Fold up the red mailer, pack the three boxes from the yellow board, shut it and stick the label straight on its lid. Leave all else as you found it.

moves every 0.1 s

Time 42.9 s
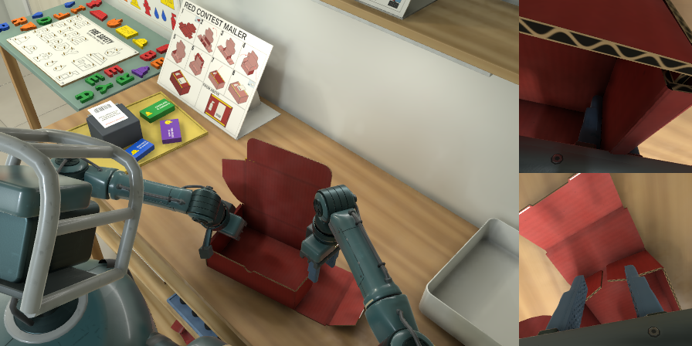C543 R529725411496600502424498436041e551682338 L480744455524588540413501550010e393688446

R518499482500534504500 L497510500502500500500
R520500482500533504500
R525503484499533505500e506497475
R530507486499534505500
R533509487498534505500
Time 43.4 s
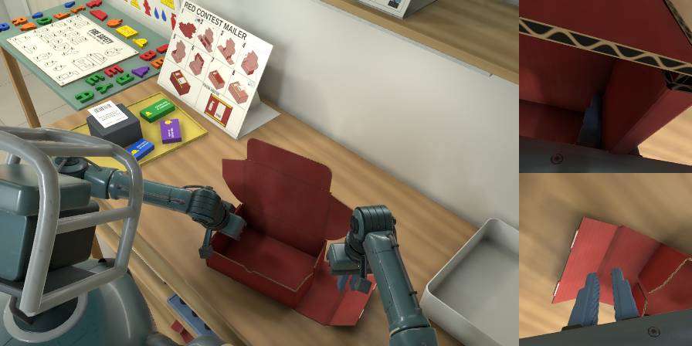C543 R542725401490599505401491495016e554681324 L480744455524588540413501550010e393687446

R533509488498533506500
R534508488498533505500
R532510489498531504500
R522521495499519503500
R512529503
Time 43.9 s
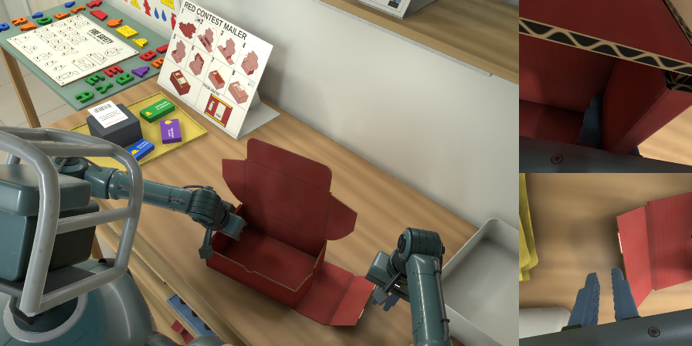C543 R559732396485598509414483549016e555683317 L480744455524588540413501550010e393687446

R504521504
hold
hold
hold
R490502507500501500508
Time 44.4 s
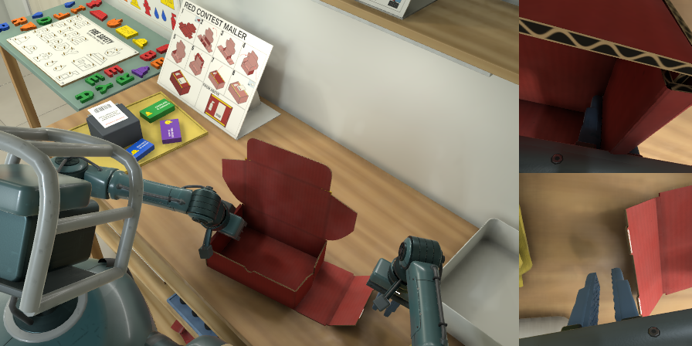C543 R560737396485598509414483549016e554685318 L480744455524588540413501550010e393687446

R480502513500501500532
R476498515
R476491515500500501527
R478485514501500503500e500496510
R479481513503500505500
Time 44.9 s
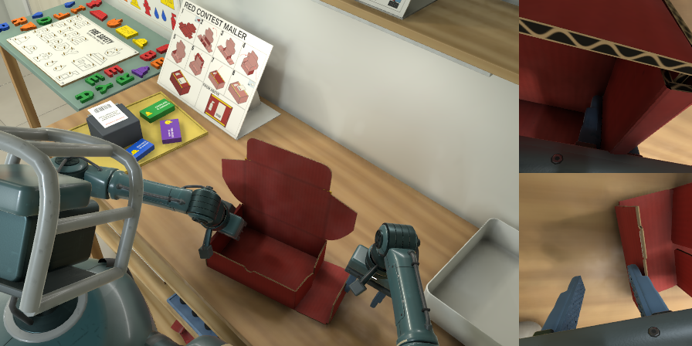C543 R548733403483598510415481550056e553685323 L480744455524588540413501550010e393687446

R478484514504500507500
R475489516504500507500
R473493517504500507500
R473496517503500506500
R474500516 L498510500
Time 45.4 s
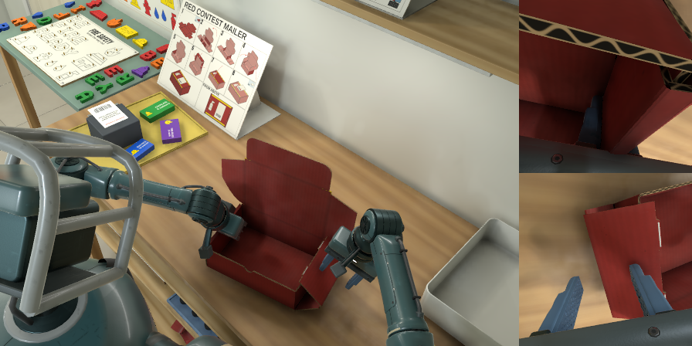C543 R535727411472595516418467548056e552687328 L480744455524588540413501550010e393687446

R474502516501500501500
R474503516
R476503516500500500497
R483504516501500497500
R492505514502500492500
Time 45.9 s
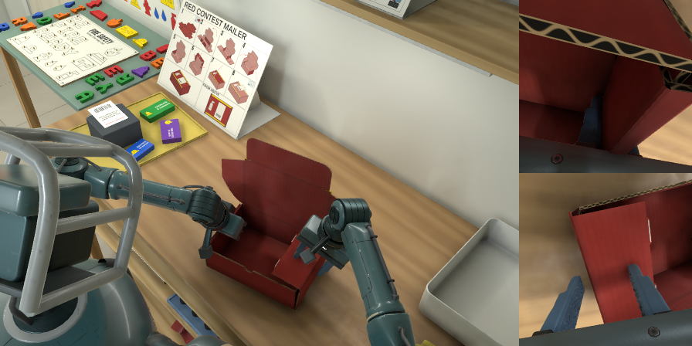C543 R522728420473595518418468547053e549689337 L480744455524588540413501550009e393687446

R498506510502500490500
R502507507501501490500
R504507506501501491500
R504508505501501490491e500495505
R505512505501502487500e499497506
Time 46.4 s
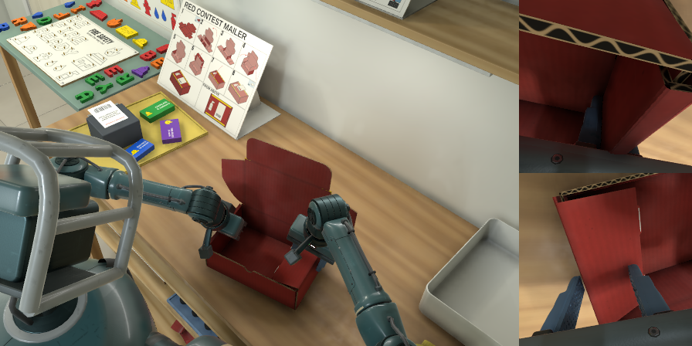C543 R522731424491597521414482548053e548688341 L480744455524588540413501550009e393687446

R507515506502502484481
R508516506503502485500
R508516506504502488490
R509514505504501492487
R510512504505501495473
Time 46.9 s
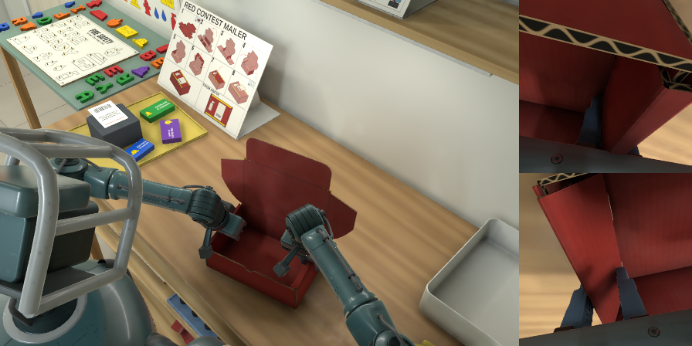C543 R526737426515595527413500550024e547689342 L480744455523588540413501549009e393687446

R511511503 L499510500
R510509500
R508508501500501499500
hold
hold
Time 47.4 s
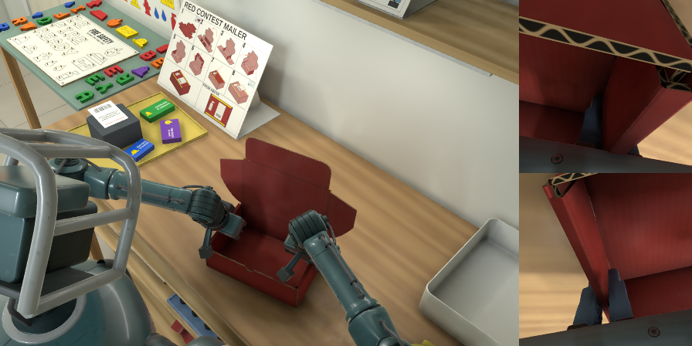C543 R527739426516594530413499549009e547690340 L480744456523588541413500549009e393688446

hold
R507514502502502497507
R507521502505502496500
R507526501507502495500
R506531500507502495500
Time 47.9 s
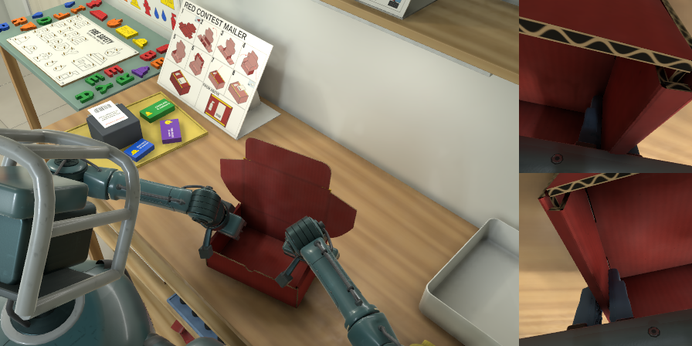C543 R528739426520590537413499549009e548691338 L480744456523588541413500549009e394688446

R506535499504502496500
R505536498501502498500
R505526498499502500507
hold
hold
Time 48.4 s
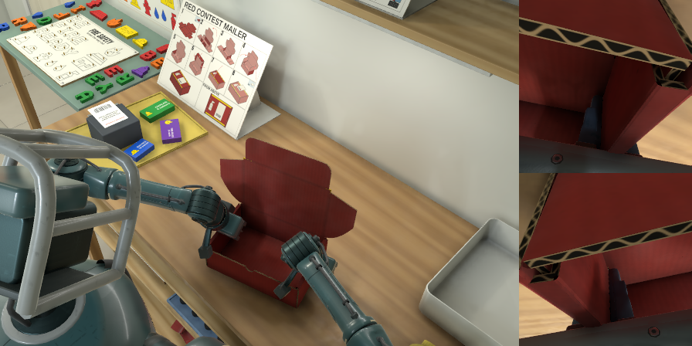C543 R528744427523588543413499549010e547694336 L480744455523588540413501549009e393688446

hold
hold
hold
R504515498499502499514 L500507501501501500515
R504509498498502499500 L501504503500501501500
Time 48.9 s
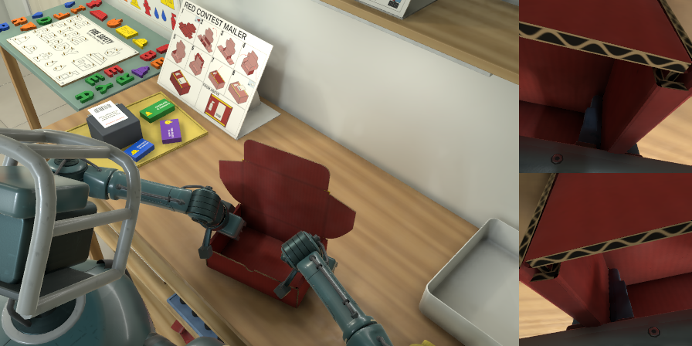C543 R528744426523588541413499549013e547694336 L480744455523589540413500549012e393687446

R504503499498501500500 L501501504499501501500
R503494499499501501508 L501496504498501501509
R498477492494501504500e504485503 L496480495494501504500e500485504
R491461485488500507500e506477507 L491462484488500507500e501476506
R488454482485500509500 L489453481484500509500
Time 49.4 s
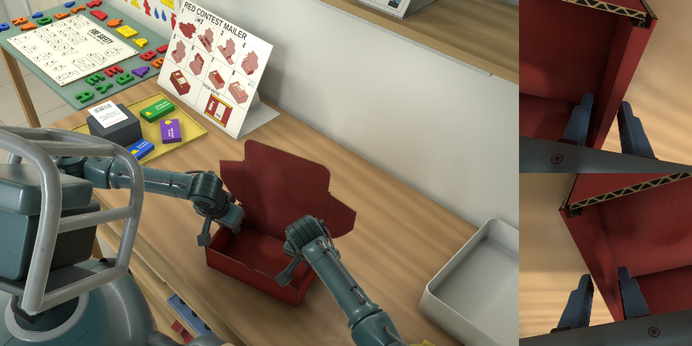C543 R527735423518594530414500551030e549688338 L478735453517594530414500551030e394681448

R489456482484500510520 L486456484483500509540
R495470486489496506500 L471472498488498506540
R500486490495493501500 L453490512495496503532
R503494492498492499500 L445499518497495501500
R504495492499492499500 L445500519497494501500e447497498
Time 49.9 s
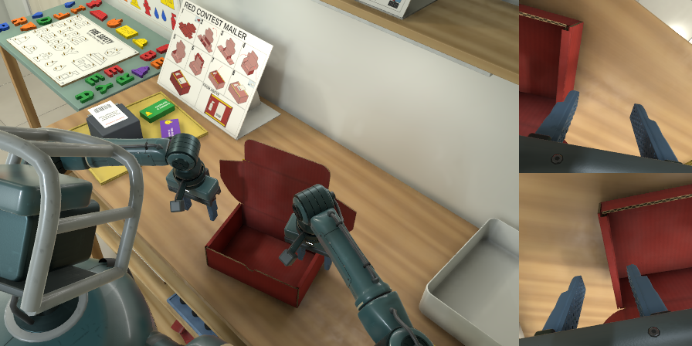C543 R525721415509598515410502543050e550681340 L459722454508599513411501546066e380676450

R504496492499492499500 L446499519498494501500e449493495
R504496492499492499500 L445499519498495501500
R505495492499492499500 L445499520498495501500
R505495492499492499500 L445499520498495501500
R504496491499492499500 L446499519498494501500
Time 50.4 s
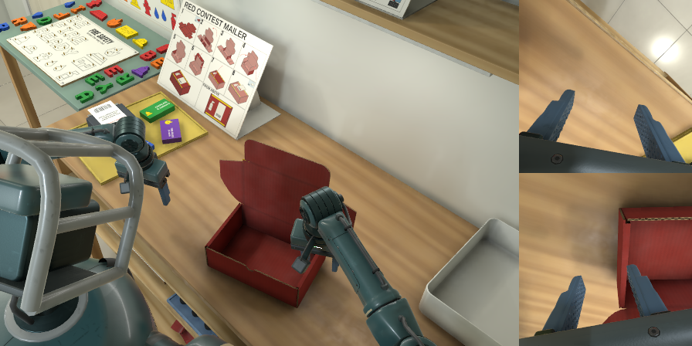C543 R528718411509598515404504528050e552680335 L428721465506599510407501537071e352673444

R504495492499492499500 L446499519498494501500
R505495492499492499500 L446499519498495501500
R504495492499491499500 L446499520498495501500
R504495492499492498500 L445499519498494501500
R504495493499492498500 L445499519498494501500
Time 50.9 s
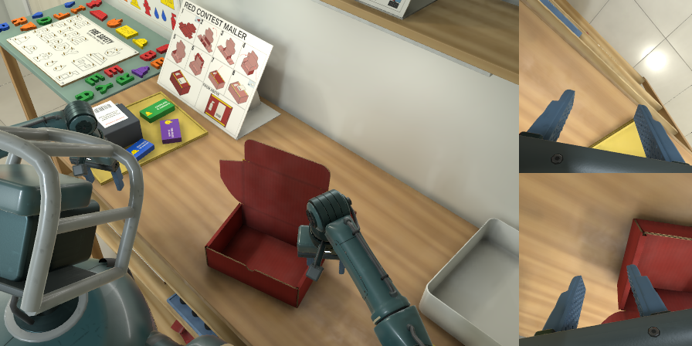C543 R530715406509598515401507512050e554678331 L398721476503600507404501527071e332669432

R504496493499492499500 L446499519498495501500
R505496492499492499500 L446499520499495501500
R505495492499492499500 L446499520499495501500
R504495492499492499500 L446499519498494501500
R504496492499492499500 L446499519498494501500
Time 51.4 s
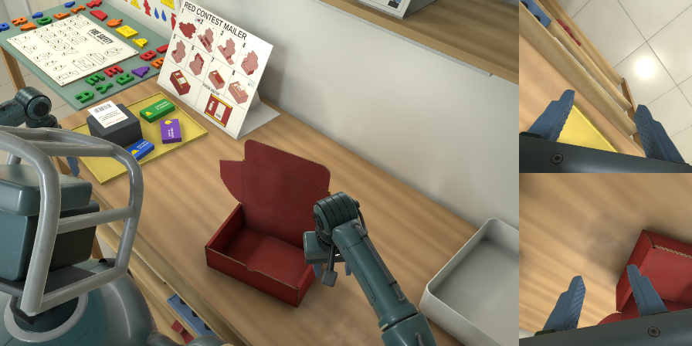C543 R533713402509599515401509497050e555676326 L368720487502600504401501517071e323666423

R504496492499492499500 L446499519499495501500
R505495492499492498500 L446498519499495501500
R505495492500492498500 L446498520498494501500
R504495492500492499500 L446499520498494501500
R504495493499492499500 L450499518499495501500
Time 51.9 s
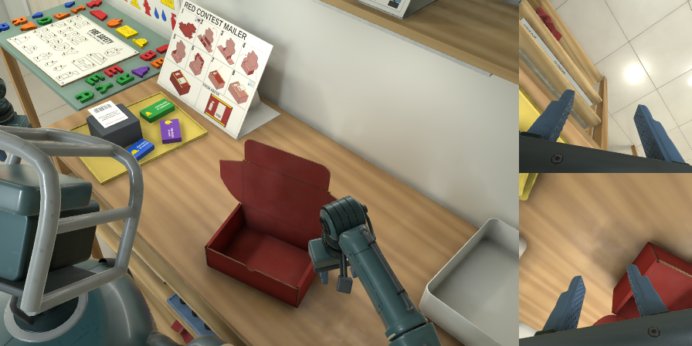C543 R535710398509598515403512481050e556674321 L337719498501600500400501506071e323666423

R502497496 L470499511e505500507
L491500504e502498503
Le500498502
hold
R500500500
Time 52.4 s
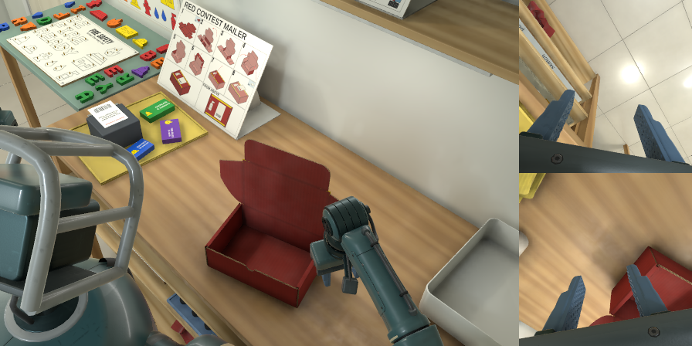C543 R535709397509598515404513477050e556674320 L329719500500600500400500504071e325665425

hold
hold
hold
L499499500
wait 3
B500501498
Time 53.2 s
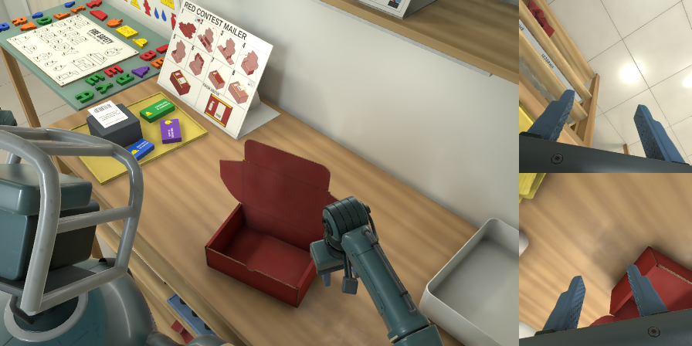C543 R536709397509598515404513477050e556674320 L329719500500600500400500504071e325665425

B500504495
B500508490
R500500500500499500500 B500513484
B500517478
B501520473
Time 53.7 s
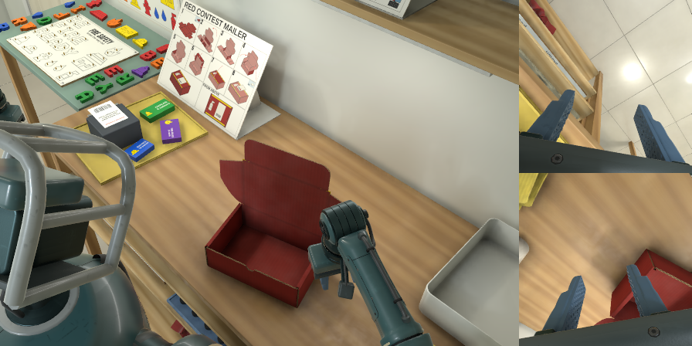C543 R534709394510598515403512481050e551674316 L333719508500600500400500509071e325665433

B501523468
B501526464
B501529461
B501532458
B502534455
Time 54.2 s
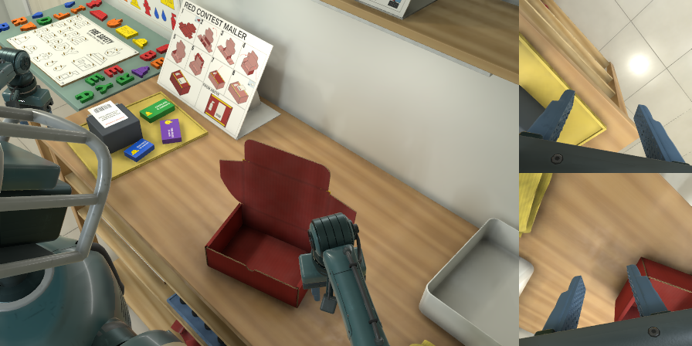C543 R530709386512598513401512495050e535674307 L347719528500600500403500523071e328665455

B502535452
B502536451
B502537450
B502537450
B502537450
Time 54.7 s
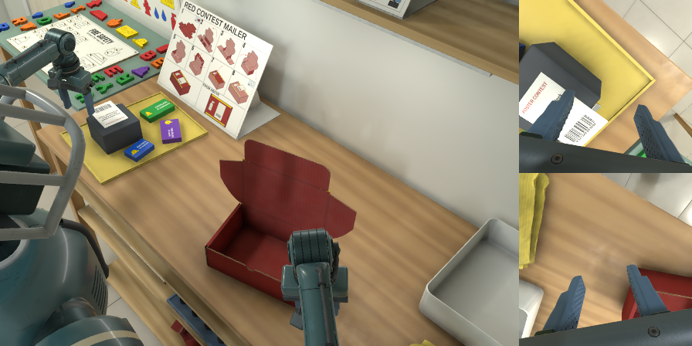C543 R522709378514598511402512514050e512674299 L369719551500600500409500541071e337665483

B502536452
B501535453
B501533455
B502531458
B502528462
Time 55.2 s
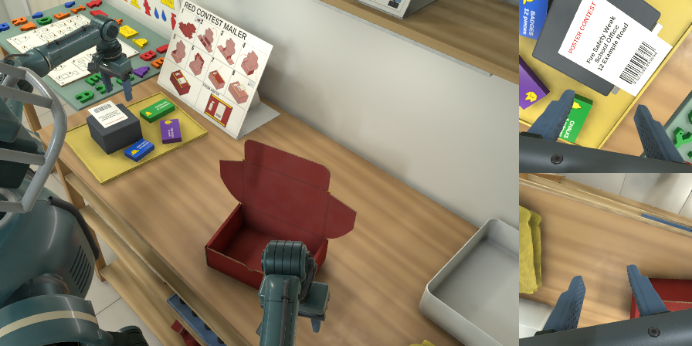C543 R513709371516598508406513531050e490674296 L394719569500600500417500556071e350665508

B501525466
B500522470
B500519475
B500515480
B501511485
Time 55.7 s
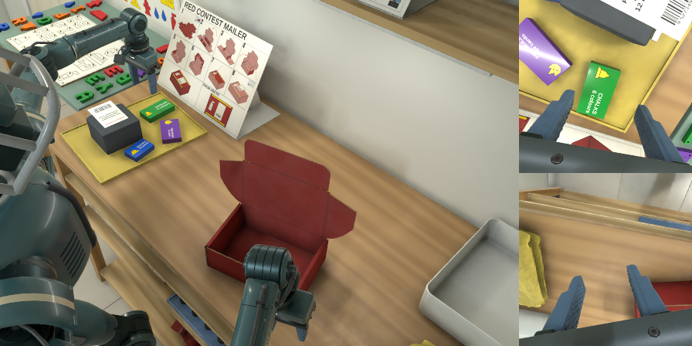C543 R507709368516598506410513541050e476674295 L410719578500600500424500565071e360665522

B500507490
hold
hold
hold
hold
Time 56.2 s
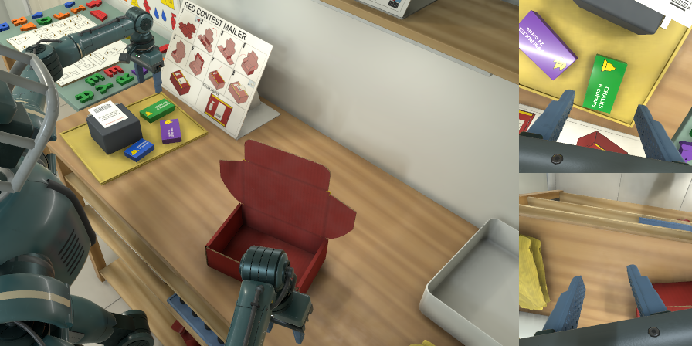C543 R506709367517598506410512543050e474674295 L413719579500600500425500566071e362665524

hold
hold
L502518502500502500500
L504536503500503500500
L504543504500503500500
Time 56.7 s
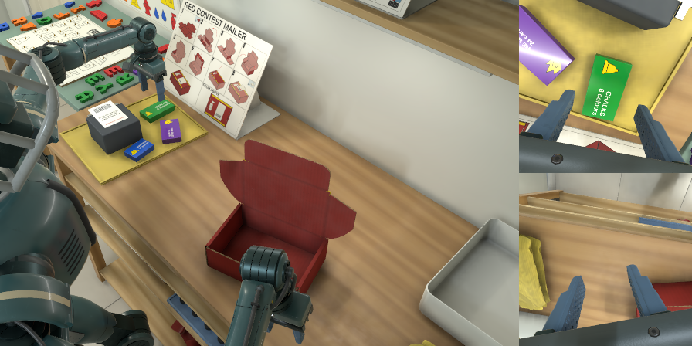C543 R506709368516598506410512543050e474674295 L414729580500600500427500569071e364667524

L503540504500503500500
L502530502
L501520500
L500516500
L500515500500501500473
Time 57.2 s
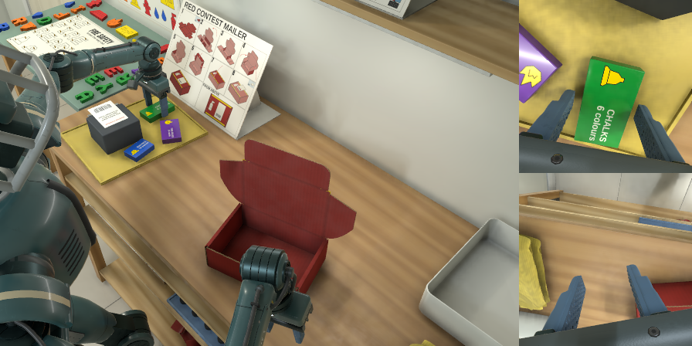C543 R506709368517598506410512543050e474674295 L415743581500600500429500570071e368672524

L500509500
hold
hold
hold
hold
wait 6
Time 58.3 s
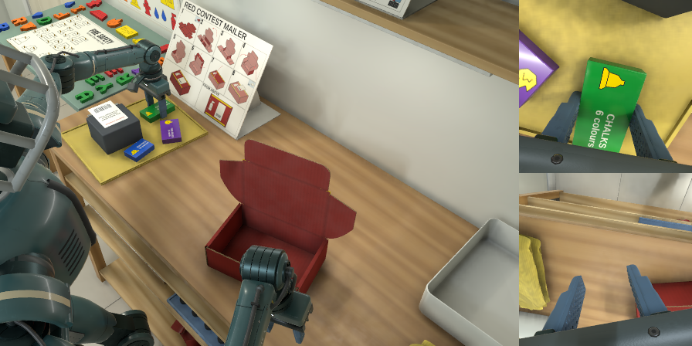C543 R506709368517598506410512543050e474674295 L415745581500600500429500571054e369673524

L500474499
L500449498
L502442493
L506449484500499500500
L512465469500498500500
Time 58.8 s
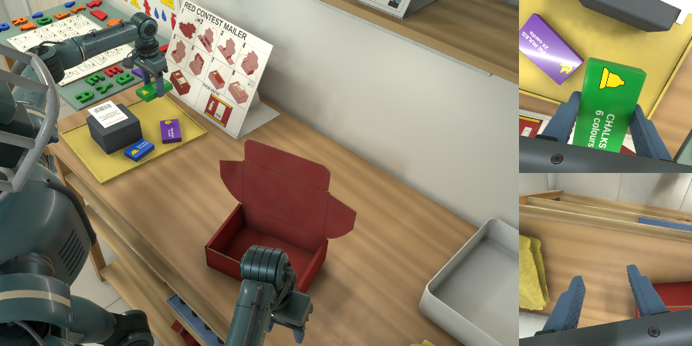C543 R506709368516598506410512543050e474674295 L417720575500600501428500570054e363666524

L517480454500498500500
L519489447499498500500
L520492445499498500500
L521493444499498500500
L521494444499498500500
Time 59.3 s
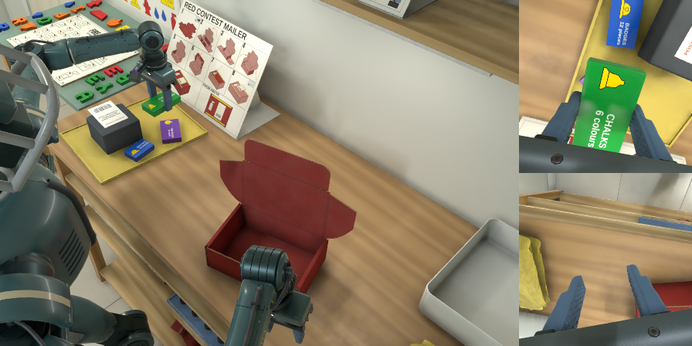C543 R506709368516598506410512543050e474674295 L428714546500600501426499567054e356664523

L521494445499498500500
L521494445499498500500
L521494444499498500500e518502504
L521494444499498500500e523503504
L521493445499498500500e527502504
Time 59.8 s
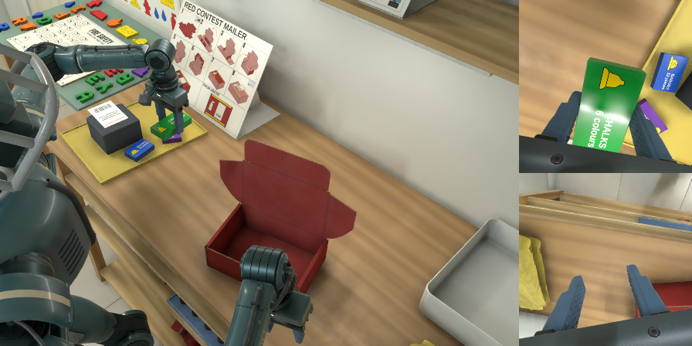C543 R506709368516598506410512543050e474673295 L439710516500600501423500564054e363665524

L521493445499498500500
L521493445499498500500
L521493445500498500500
L520493446500498500500
L520493446499497500500
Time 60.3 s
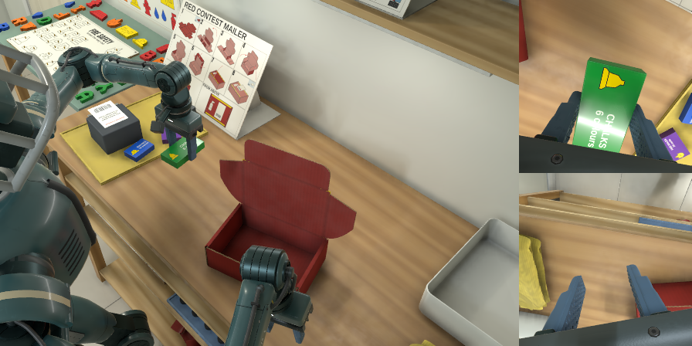C543 R506709368517598506410513543050e474674295 L450706485500600501421500561054e385668524

L521493446
L521493445500498500500e553498483
L520493445500498500500e549488481
L521493446500498499500e548484477
L523495448500497499500
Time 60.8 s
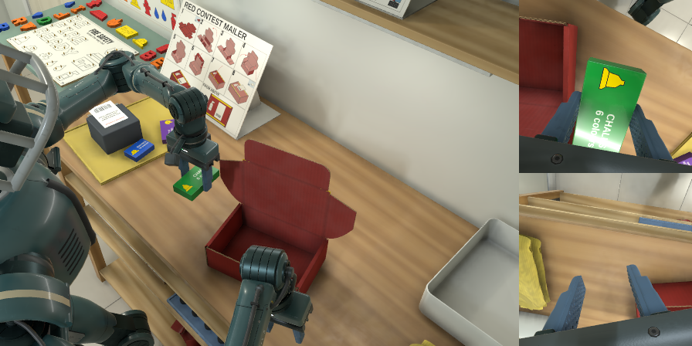C543 R506709368517598506410513543050e474673295 L462703455500600501418499557054e413664514

L527499451
L537506459499498500500
L545515469499498500500
L549521477499498499500
L550523481500498499500
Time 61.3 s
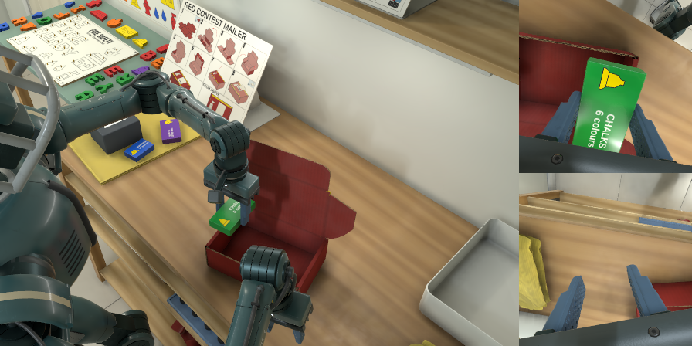C543 R506709368517598506410513543050e474674295 L484709435499600500416499554054e435666494

L551524482500498499500
L551524482500498499500e523503459
L550523482500498499500
L547520484
L530514491
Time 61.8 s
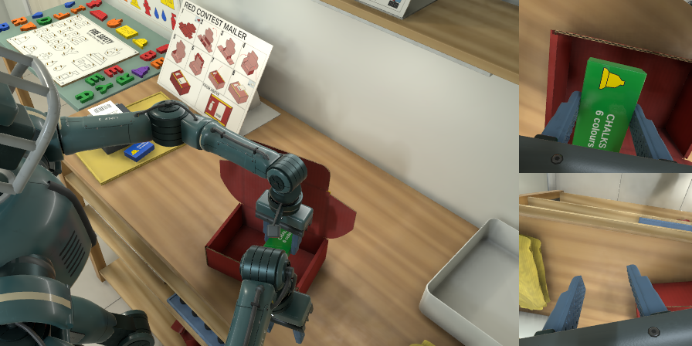C543 R507709367517598506410513543050e474674295 L510721425499600500414499551054e448668469

L511506498
hold
hold
L500500501500499500500
L500500501
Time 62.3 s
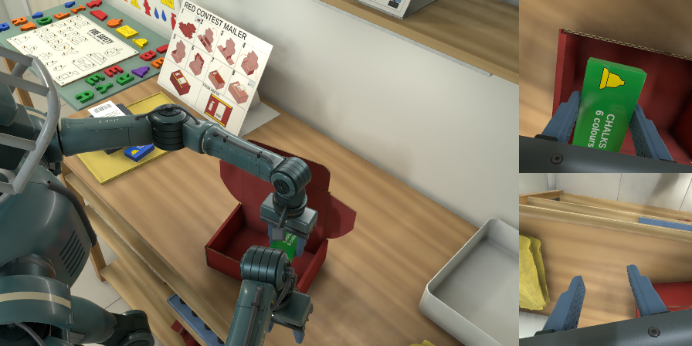C543 R506709368517598506410512543050e474674295 L511721425500600500414500550054e448669466

L501508502
L504523504500498500500
L504535504
L502540503
L500537501500500499500
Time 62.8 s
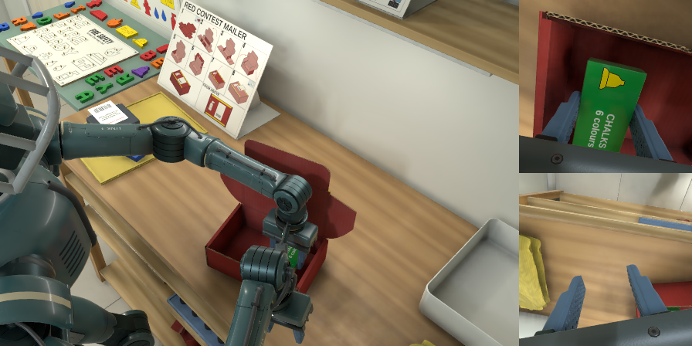C543 R506709368517598506410512543050e474674295 L512737427500600500413500549054e448676465

L500532500
L500523500500500500510e499509494
L500510500500500500507e500501497
hold
L500500500
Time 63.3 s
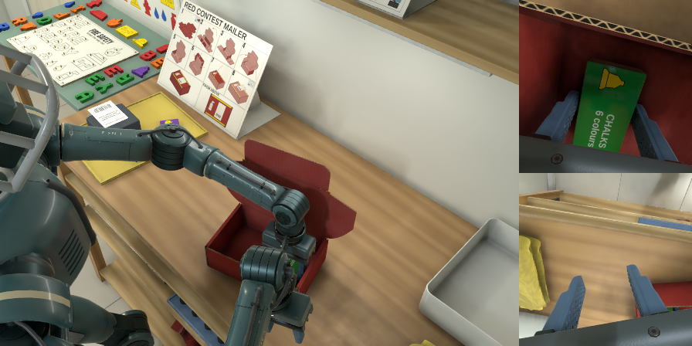C543 R506709368516598506410512543050e474674295 L512745427500600500413500548061e447680463

hold
hold
L500474500
L499449501500500500540
L491443506500501500540
L481450512500503500540
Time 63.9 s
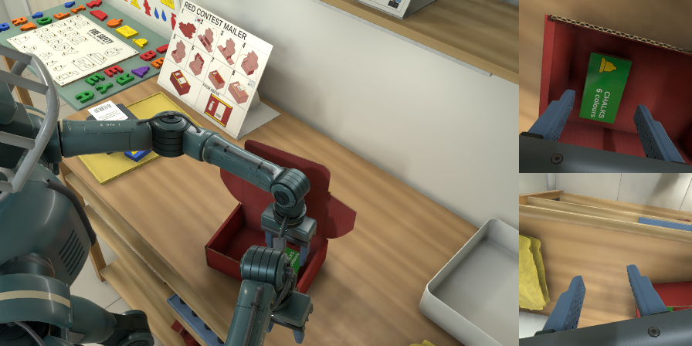C543 R506709367517598506410512543050e474674295 L511728428501600500413500549074e447673469

L469463521500506501536e486482542
L459475527500508501500
L453482531500509501500
L451484532500509501500
L451484532500509501500
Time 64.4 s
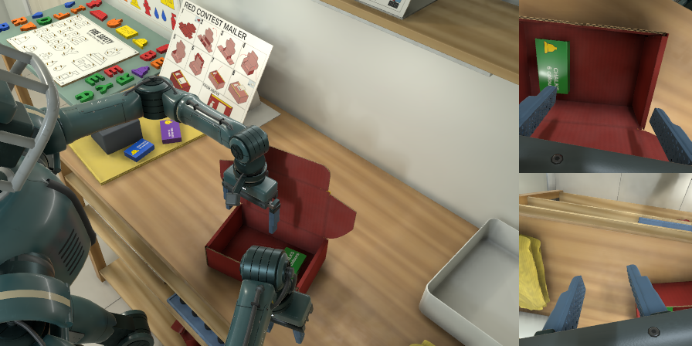C543 R506709368516598506410512543050e474673295 L489713442501600500421501561110e435667494

L451484532500509501500
L451485532500509501500e461491537
L451485532500509501500
L451484531500510502500
L452484532500510502500
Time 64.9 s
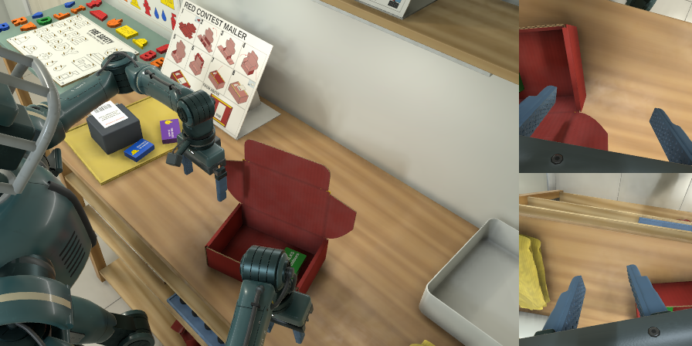C543 R506709368517598506410512543050e474674295 L462704460501600500433501574110e412664514

L457489538500509501500
L462495544500509501500
L471503550500509501500
L479509554500509501500e446500509
L484512556500508501500
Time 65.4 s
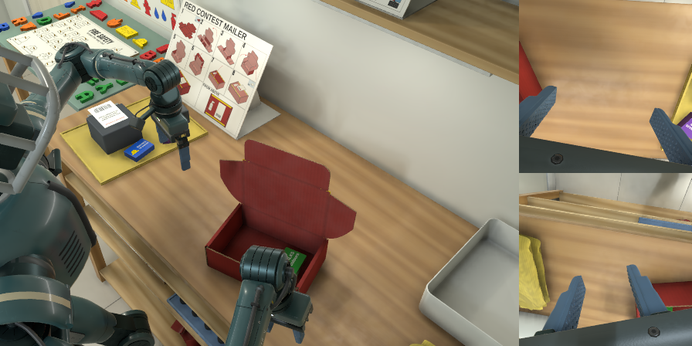C543 R506709368516598506410512543050e474674295 L444703485501600500447500585110e381664524

L485512556500508501500
L485513556500508501500
L485512557500508500500
L486512556500508500500
L486512556501509500500
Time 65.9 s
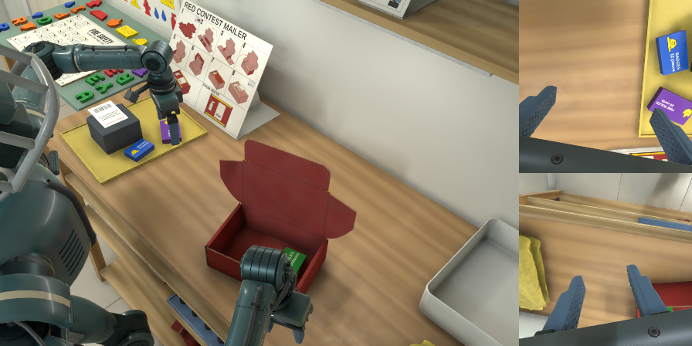C543 R506709368516598506410512543050e474674295 L436710516500600499460501592110e361664524

L486512556501509500500
L485512556501508500500
L486514556501508500500
L487517553500508500500
L491531540500506500500
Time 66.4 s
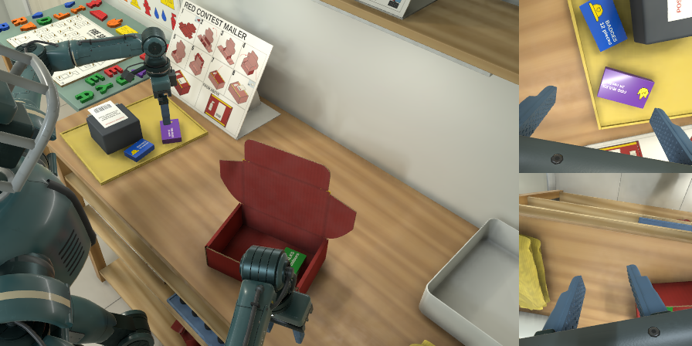C543 R506709368517598506410512543050e474674295 L428717547500600499476501597110e357664523

L495541524501504499500
L498529511
L500509503501500500500
hold
hold
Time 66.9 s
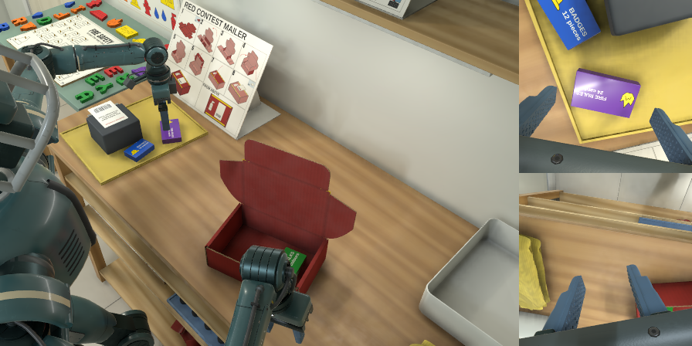C543 R506709368517598506410512543050e474674295 L426729554500600500479500598110e358666523

hold
hold
L505515501
L508528502
L506527501500501500500
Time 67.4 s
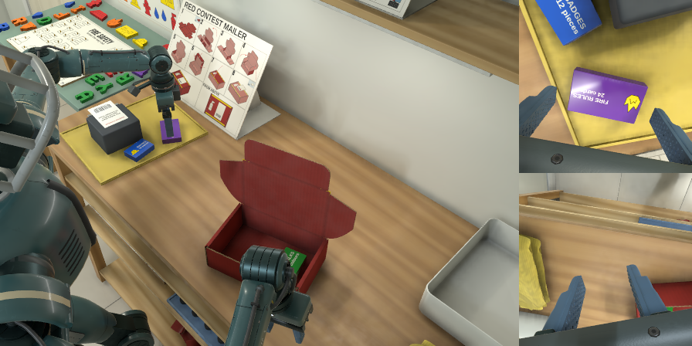C543 R506709368516598506410512543050e474674295 L429737554500600500479500598110e361667523

L502519500
L500516500
L500515500500500500474
L500509500
hold
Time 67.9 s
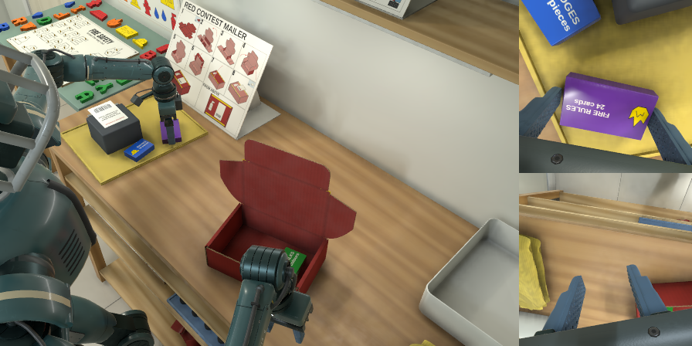C543 R506709368517598506410512543050e474674295 L429744554500600500480500598095e363669524

hold
hold
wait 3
L500475500
L501450499
L502443493500501500500
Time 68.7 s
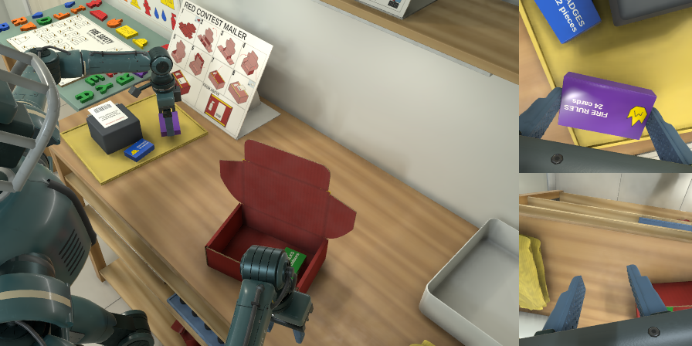C543 R506709368517598506410512543050e474674295 L429733554500600500479500598094e361667523

L504450484500502500500
L508467468500504500500
L512484453499506500500
L513494445499507501500
L514498443499508500500e506498502
